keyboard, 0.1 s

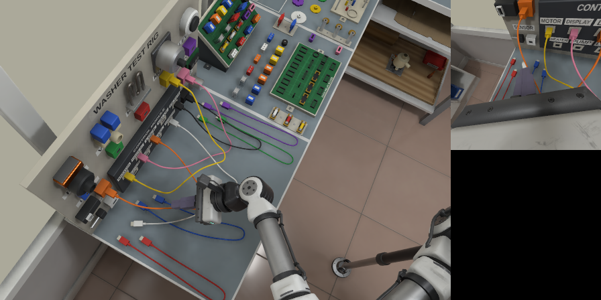R -41 930 236, -82 58 1, 2 0 100, 0. Camera 1095, 8 92 39, 100 -9 0

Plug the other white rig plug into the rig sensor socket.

> a6 f5 s3 q1
